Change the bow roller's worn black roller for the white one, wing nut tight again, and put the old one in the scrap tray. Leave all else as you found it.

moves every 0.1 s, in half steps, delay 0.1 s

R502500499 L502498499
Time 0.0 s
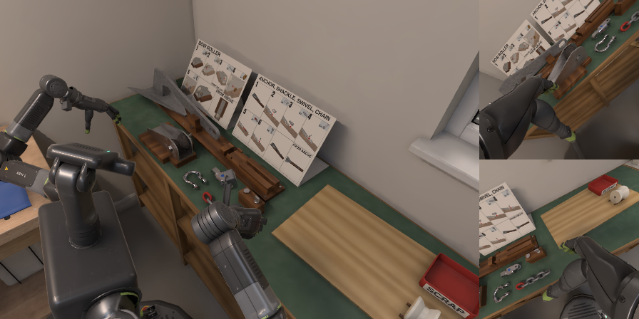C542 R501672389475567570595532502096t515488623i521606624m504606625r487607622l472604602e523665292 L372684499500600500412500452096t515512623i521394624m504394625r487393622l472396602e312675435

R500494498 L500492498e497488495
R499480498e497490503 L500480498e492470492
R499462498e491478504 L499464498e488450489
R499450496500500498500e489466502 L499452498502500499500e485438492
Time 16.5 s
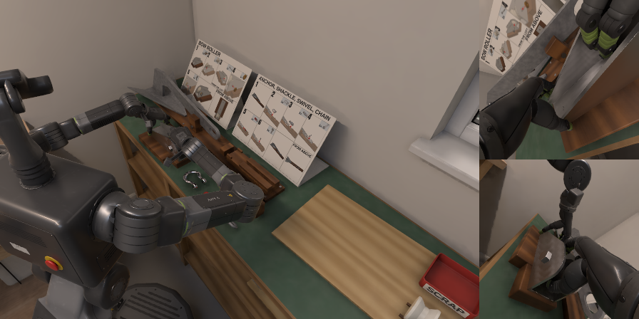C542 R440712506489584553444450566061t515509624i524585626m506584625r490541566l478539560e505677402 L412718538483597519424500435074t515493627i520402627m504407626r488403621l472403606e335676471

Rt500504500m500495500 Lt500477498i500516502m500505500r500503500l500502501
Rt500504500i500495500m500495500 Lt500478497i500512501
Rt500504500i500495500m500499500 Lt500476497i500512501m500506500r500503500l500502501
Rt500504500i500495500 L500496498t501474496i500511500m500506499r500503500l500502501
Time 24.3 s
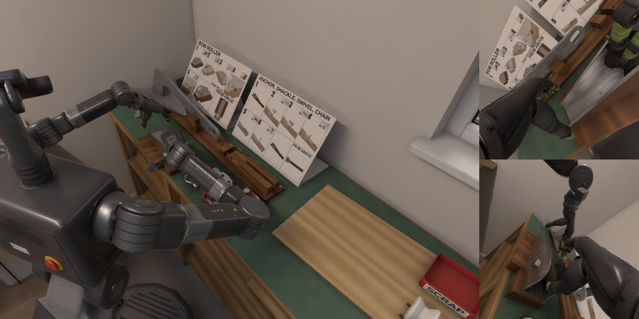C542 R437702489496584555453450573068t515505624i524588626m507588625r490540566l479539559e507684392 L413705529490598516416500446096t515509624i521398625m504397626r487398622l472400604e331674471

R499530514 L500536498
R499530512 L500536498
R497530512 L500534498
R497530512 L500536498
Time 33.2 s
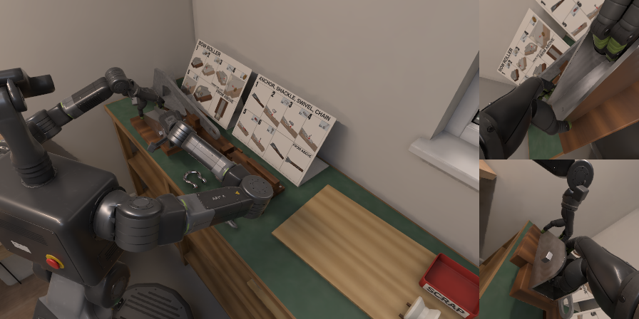C542 R436683494493584554448451570045t516520624i522581626m507578625r490543556l478541551e511669400 L411688528488598515420499440071t515492625i521402627m505410626r488409622l472407607e331666474

R499478494 Le500494502
L499484494
R501486494
hold
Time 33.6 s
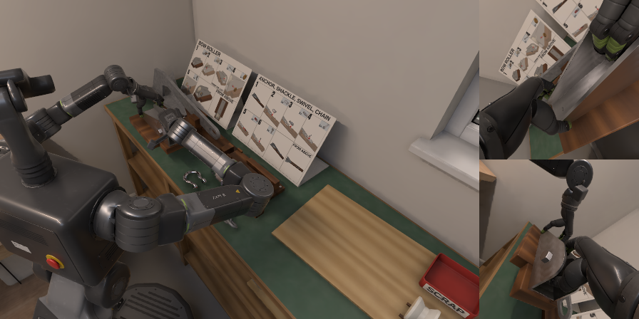C542 R436682494492584554448451570045t516520624i522581626m507578625r490543556l478541551e511668400 L411687528488598515420499440071t515492625i521402627m505410626r487409622l472407607e331665474

hold
L501486494502500499500
B499496497
B498489493
B497480489
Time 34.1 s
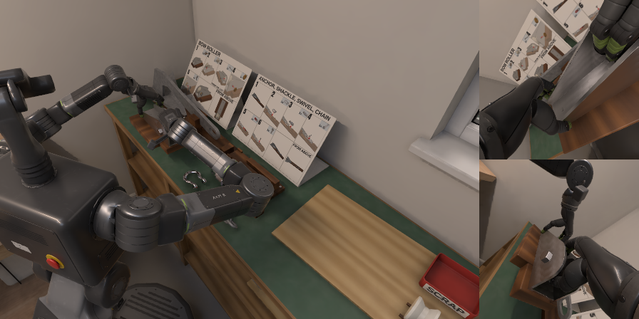C542 R437682494493584554448451570045t516520624i522581626m507578625r490543556l478541551e513668398 L412687528488598515420499440071t515492625i521402627m505410626r487409622l472407607e333665474

R509486490502500500500 B496471485
Lt500468495i499509502r501502500 B495463480
R507486489 L506484491 B494456476
B493450472
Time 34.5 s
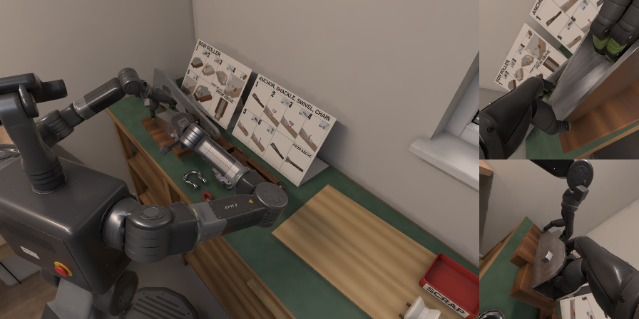C542 R455682485495584554452451572045t516520625i522581626m507577625r490543556l478541551e527668383 L432687520489598516417499444071t515491625i521402627m505410626r488409622l472407607e352665470

B492444469
B491441467
B490436465
B489434463
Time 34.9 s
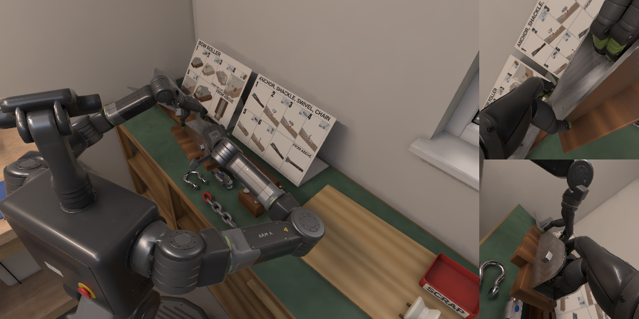C542 R486682466500584555458451576045t516520624i522581626m507578625r490543556l478541551e549668358 L466687504490598516412499452071t515491625i521401626m505409626r488409622l472407607e383665460

B489431462
B489431462
B489433463
B489434464
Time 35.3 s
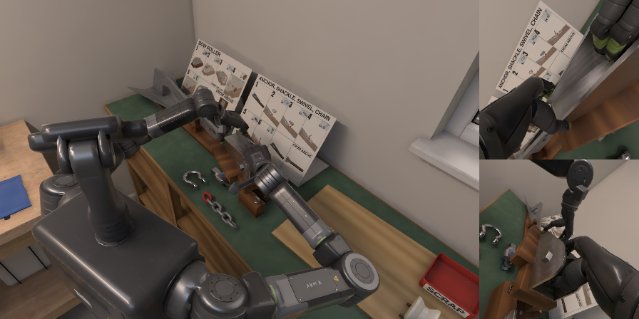C542 R517682443506584554466450580045t516520624i522581626m507577625r490543556l478541551e566668333 L500686482492598518408499461071t515491625i521401626m505409626r488409622l472407607e409665450

B490437465
L495486497 B491441467
B491445469
B492450473
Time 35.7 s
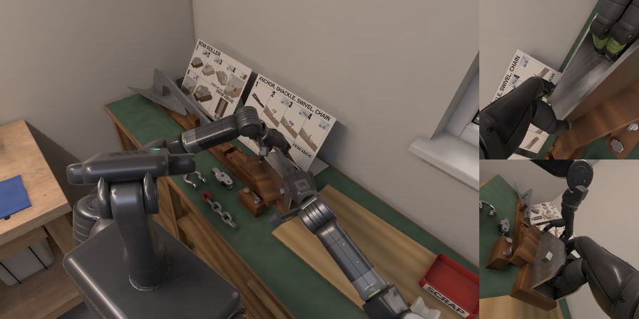C542 R550682413512584553475450583045t516520624i522581626m507577625r490543556l478541551e588668295 L538686453494598518404499472070t515491625i521401626m505409626r488409622l472407607e446665430

R495486497500502500500 B494456476
B495464480
Lt500469494i500509501m499508499r499502500 B496472485
B497480490
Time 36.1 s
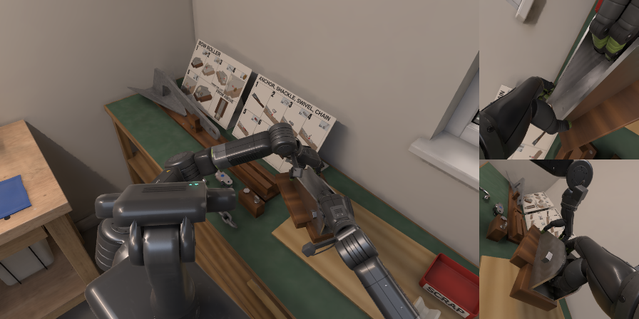C542 R568682393515584553482450585045t516520624i522581626m507577625r490543556l478541551e597668275 L559686434495598519402499478071t516491625i521401626m505409626r488409622l472407607e464665418

B499488494
hold
hold
hold
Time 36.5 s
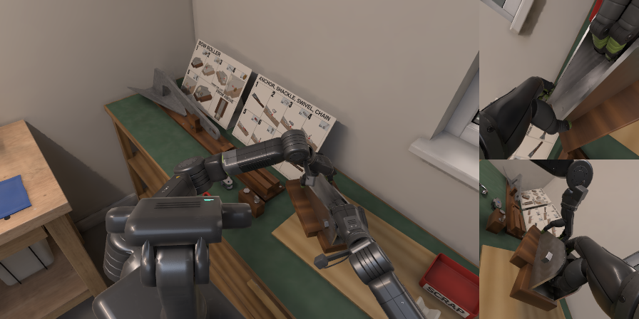C542 R571682388516584552483450585045t516520624i522581626m507577625r490543556l478541551e598668272 L563686430495598519402499480071t516491625i521400626m504409626r487409622l472407607e467665416

hold
hold
hold
hold
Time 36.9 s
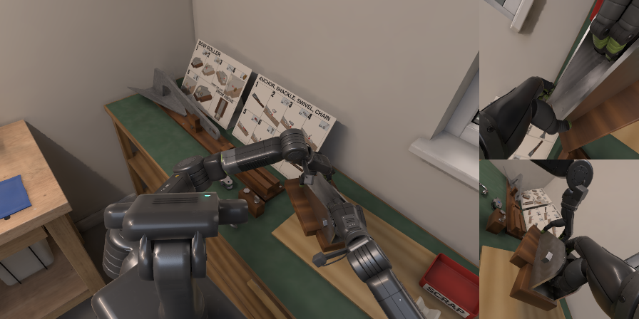C542 R571682389516584552483451585045t516520624i522581626m507577625r490543556l478541551e598668272 L562687430496598519402499480071t516491625i521400626m504409626r487409622l472407607e467665416

hold
hold
R495496495500510500500 L511494498500510500500
R495506497500520500500 L526504502500520498500
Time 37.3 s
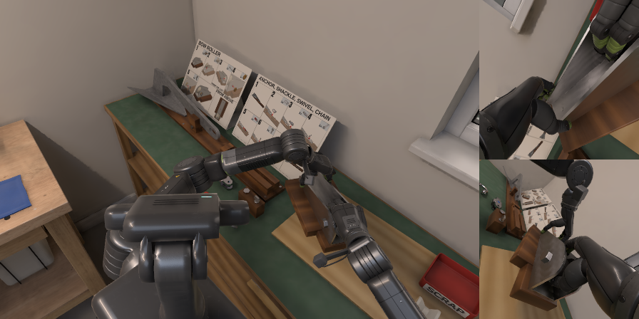C542 R571682389517584552483450585045t516520624i522581626m507578625r490543556l478541551e598669272 L563687430496598519402499480071t516491625i521400626m504409626r487409622l472407607e468665416

R494512499500528500500 L538512503500528498500i500508502m500507500r501500500
R496512499500532500500 L541512502500530498500
R494512499500532498500 L541510500500530498500
R494512499502530499500 L540510495501530496500m500509499r500504501
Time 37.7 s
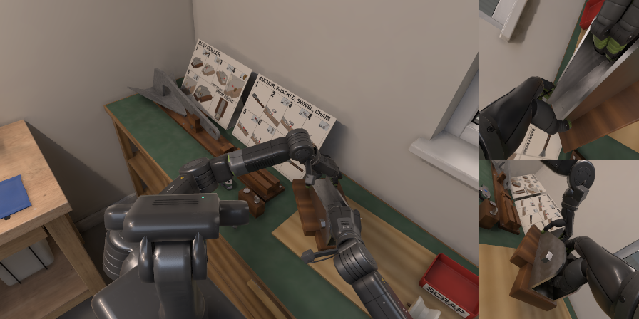C542 R571687389526584547500451587045t516520624i522581626m507577625r490543556l478541551e593678277 L571692432498598519400498499071t515490625i521401626m504409626r488408621l472407607e474666413

R492510498502530499500 L539510493501530496500t500470495r500506501
R494510499500532498500 L539510491500530498500
R494510499500532498500 L540510489500530498500r500504500
R494512499500530498500 L538512487500530498500
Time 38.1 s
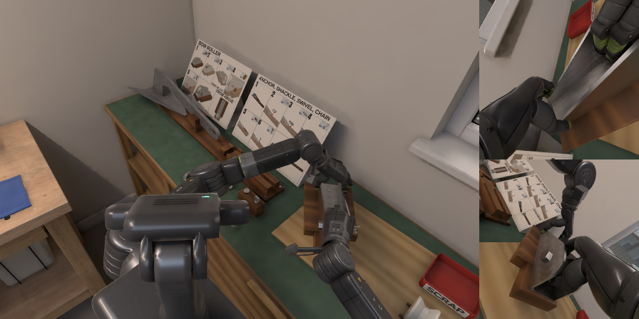C542 R571692390536584541519451585045t516520624i522581626m507577625r490543556l478541551e587685284 L580697431503598518402499521071t515490625i521401626m504409626r488409622l472407607e483665409

R494520499500526498500 L532518487501526496500
R494530499500520498500 L524528487501520496500
R497544497500512500500 L511542490500510498500
R497548495 L501550494
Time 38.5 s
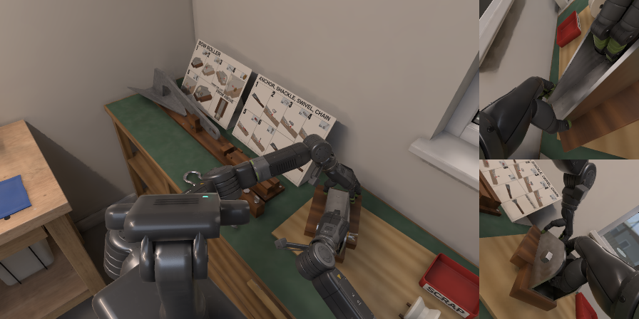C542 R571700390542584534532451581045t516520625i522581626m507577625r490543556l478541551e582691287 L586704430506598518407499537071t515490625i521401626m504408626r488408622l472407607e490666404

R497540495e493516486 L497540495
R495526495502500499500e497508489 L495524495
R497512495e498506493 L497512495t502470494i499516502m500508498r500503500
R498510493e497506495 L497510495
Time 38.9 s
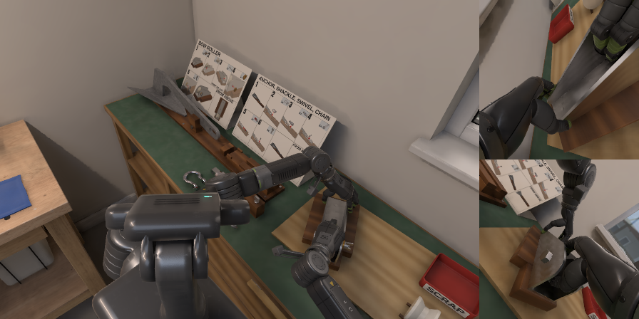C542 R571710391543584535532450580045t516520624i522581626m507577625r490543556l478541551e580694284 L586714430506598518407499537070t515490625i521401626m504408626r488408622l472407607e490669403

R496510493e499506498 L496508493
Rt503530490i501491499e500502500 Lt502469494i500509501m500509499r500504500
hold
hold
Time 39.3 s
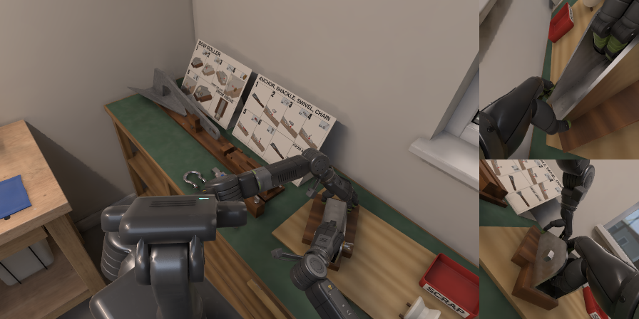C542 R570711390543583535532449580044t515522624i522583625m507579625r490543556l478541551e580694284 L586715430507598518407500537068t515490625i520406627m504408625r487408622l472407607e491669402

hold
R499490498500500500500 L499488498500500500500
Rt503528492i501489500m499482495 Li501507502
R499490498 L499490496
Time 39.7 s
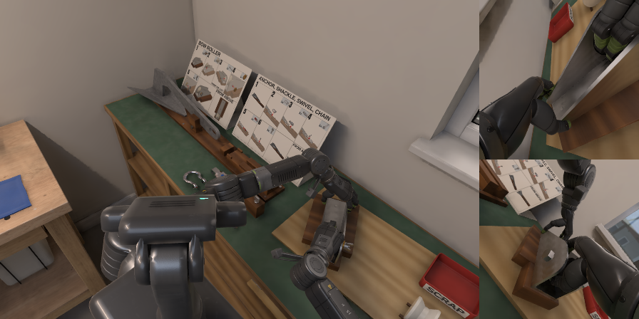C542 R570711390543583535532450580044t515522624i522583625m507579625r490543556l478541551e580694284 L586715430506598518407499537067t515490625i520406627m504408625r487408622l472407607e491669402

hold
Li500513502m499508500
hold
R499502498t501516497i500495500m499492498 L499500496t501484499i500506502m500504500r500502500
Rt500501500i500501500m500500501 Lt501500500i500497500m501500500r500501500
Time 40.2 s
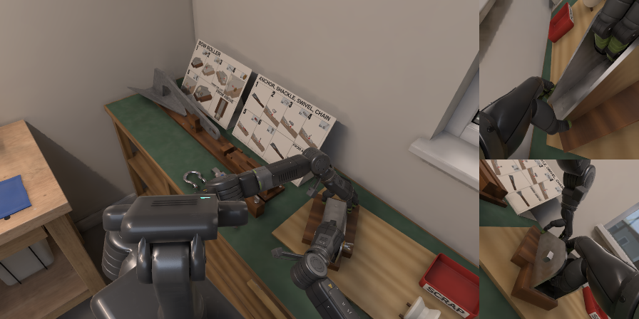C542 R571710390543583535532450580044t516521624i522582626m508579625r490543556l478541551e580694284 L587715430506598518407499537069t516490625i521404627m504409626r488408622l472407607e491669402

Rt500499500m500501500 Lt500501500i500496499m500499500r500499500l500499500
Rt500499500i500501500m500501500 Lt500501500i500496499m500498500r500498500l500498500
Rt500498499i500502500m500502499 Lt500501500m500497500r500497500l500498499
Rt500498500i500503500m500502500 Lt501501500m500497500r500496500l500498499
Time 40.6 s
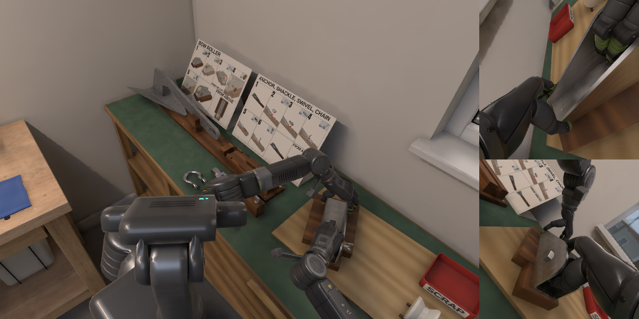C542 R570711390543583535532450580049t516519625i522584626m508581626r490543556l478541551e580694284 L587715430507598518407500537075t515494625i521400626m505407626r488407622l472405607e491669402

Rt500488500i501509500m499508500r500500503l500499501 Lt501510499i500498499m500492499r500491500l500493497
Rt500487500i501510500m499511500r500498505l501498505 Lt501517499i500496499m500491500r500492500l500490495
R500498498i501506500m499507500r500498509l500499504 Lt500514499i500496499m500494500r500494500l500493497
Ri501500500m499501500r500498508l500499503 Lt499506500i500497499r500499500
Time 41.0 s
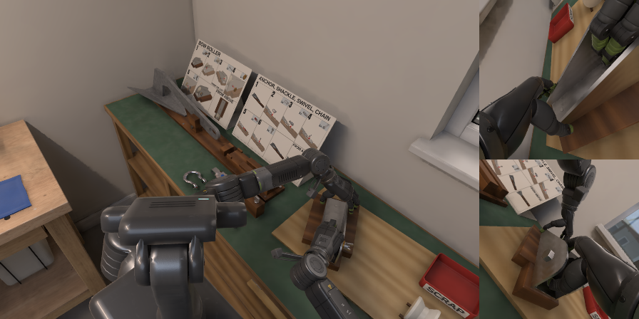C542 R570711390543583535532450580069t515508624i523594626m507590625r490541560l479540554e580694284 L587715430507598518407500537094t516507624i521397625m505398625r488398622l472400605e491669402

Ri501497500m499497500r500500507l500500502
Ri501496500r500500503 Li500499500
R495490495i500496500m500499500l500500502 L496490499t500499500i500497499
R490480489498500500500i500497500r500500499 L497474497
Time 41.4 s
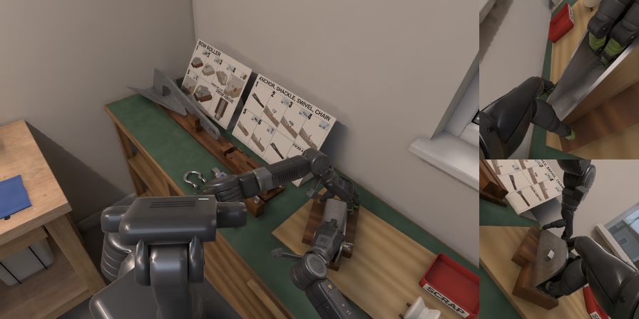C542 R571711390543583535532450580070t515505624i524592626m506589625r490540567l478540557e580694284 L587715430507598518407500537096t515509624i521397625m505398626r488398622l472398604e491669402

R486462482l500500502 L495456497
R482446479 L489440493498500500500
R487442476502500507500l501500501 L482436491494494499500
R499448479504500519500e516482494 L476444490487484495500i500501500
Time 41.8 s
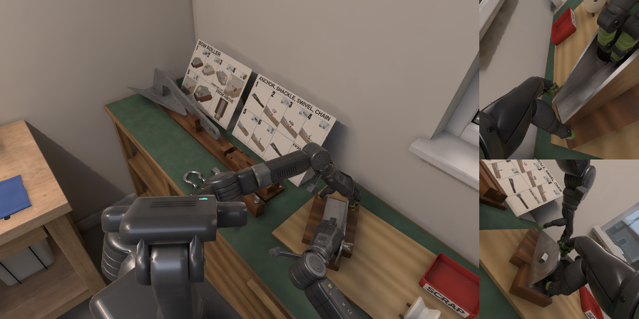C542 R568703387543584535532450580069t515505624i524589626m506589625r490540566l478540559e581693285 L585706429507598517407500537096t515508624i521394624m505398626r488398622l472398604e488667405

R512456478504502528500e520482484 L468458488480474491500i500502501
R522458479504502534500 L462464487476470490500i500503501
R527464476503502538500 L457466483476468490500i500503501
R528466476503502538500 L455466483476468490500
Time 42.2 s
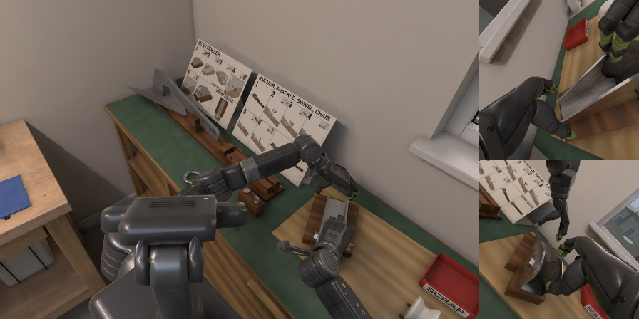C542 R570694383525589537543456579069t515505624i524589626m506589625r490540566l479540559e585690280 L579697427511599505402510519096t515508624i521397625m505398626r488398622l472398604e477671410

R528470478505502538500 L453466480476468490500
R529476480505504538500 L453468480476470490500
R530486485506504536500 L456472479476470490500
R532492487506502536500 L458478477475470492500
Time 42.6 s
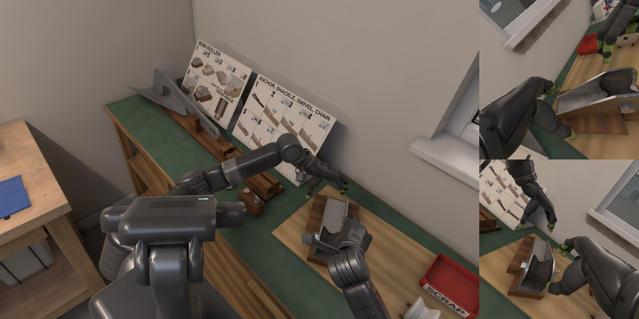C542 R575689379501592539555467576069t515505624i524589626m506589625r490540566l479540559e588689274 L570691423519598492402518494095t515508624i521398625m505398626r488398622l472398604e464676412

R531500491505502538500 L463486476475470492500
R531506493505502538500 L466494477476468490500e451520498
R530512495504502536500 L473500477476468490500
R530518497504502536500 L475504475476470490500
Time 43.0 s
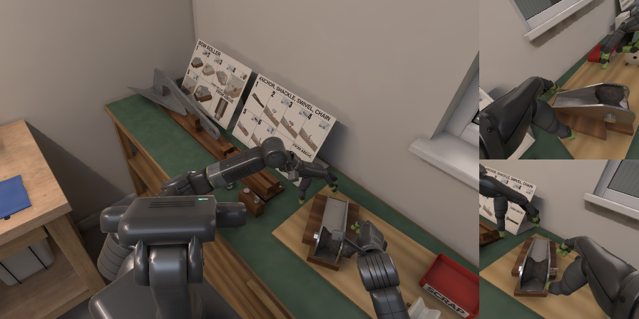C542 R581690378478588543563480575069t515505624i524589626m506589625r490540566l479540559e588689268 L563689418529594481407522469095t515508624i521398625m505398626r488398622l472398604e454681412

R529520499505502538500 L477508476478470490500
R531524499505504538500 L479512474476470490500
R531524499506504536500 L480514472476470490500
R531524499506504536500 L480514472476470490500
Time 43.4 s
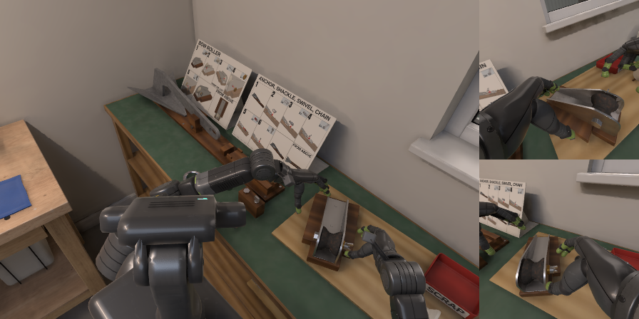C542 R586694378456577546568495573069t515505624i524589626m506589625r490540566l479540559e586692265 L559691413540587473418521447095t515508624i521398625m505398626r488398622l472398604e446688409

R531526499505502538500 L478516472478468490500
R529526499506502536500 L480516471477470492500
R529526501506502536500 L480516471476470490500
R529528501506504536500 L480518471476470490500
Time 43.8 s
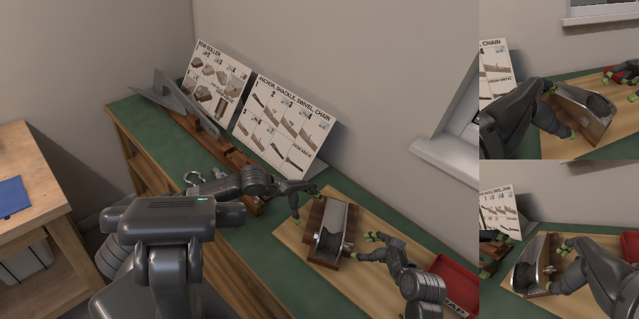C542 R592699378439562549569510572069t515505624i524589626m506589625r490540566l479540559e585694264 L555694407552579469433515427095t515508624i521398625m505398626r488398622l472398604e441696402

R527526500504502536500 L478518470476468490500
R523524499503502532500 L478516470478470490500
R516514500503502523500 L480516472478470490500
R508506500 L483514475479474493500
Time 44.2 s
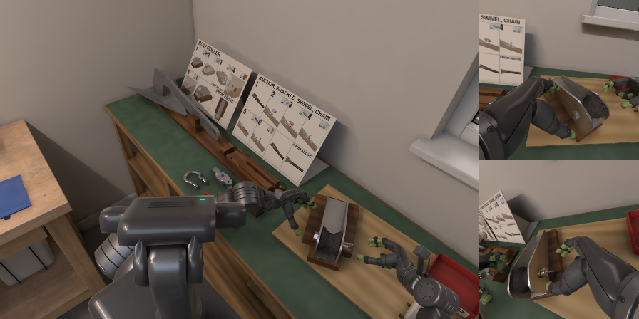C542 R597704378427544552565525571069t515505624i524589626m506589625r490540566l479540559e583696267 L551698402565570469452506412095t515508624i521398625m505398626r488398622l472398604e438705393

L486510480485480494500
L493504488
hold
hold
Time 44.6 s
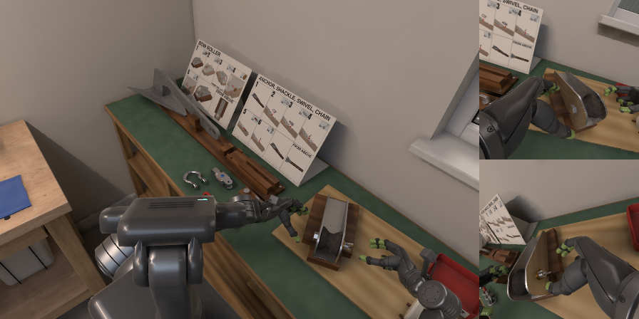C542 R597705379426541553565526571069t515505624i524589626m506589625r490540566l479540559e583696267 L550699398571564471463500407095t515508624i521398625m505398626r488398622l472398604e437708388

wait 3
R498498500
hold
hold
R498498500t504503501i500503499
Rt531520499i501514497m500510501r500499504l500500501
Rt552545487i502534488m500532498r498509534l499500516 L498498500
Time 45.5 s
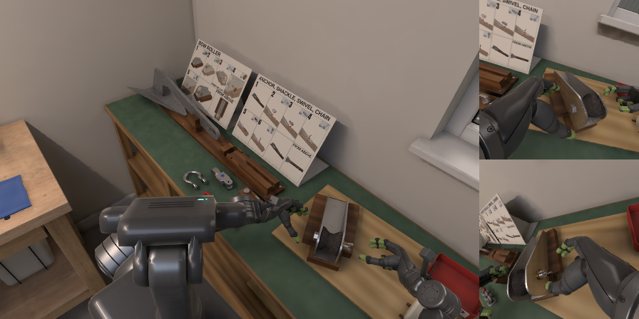C542 R597705379426542553565526571068t524510625i524593625m506591626r490540567l479539559e583696267 L550699398571565471462500407095t515508624i521398625m505398626r488398622l472398604e437708388

Rt550567468i502544479m499552486r493551554l492520540
Rt517575455i502534480m498547481r493595532l483562538
Rt489559461m498528483r495589501l480577512
Ri501508492l485560488
